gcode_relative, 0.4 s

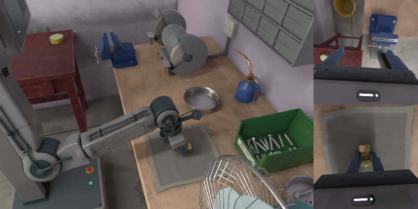R 586 -385 28, 34 0 -94, -1 -100 0, 30. L 450 378 327, 0 0 -100, 0 -100 0, 110. Camera 360 -856 714, 20 70 -68, 96 -26 1

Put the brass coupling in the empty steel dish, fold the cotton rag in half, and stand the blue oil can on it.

T1 G91 G1 X35.4 Y48.5 Z48.3 A0.0 B0.0 C0.0 S0.0
T2 G91 G1 X0.1 Y-0.3 Z0.0
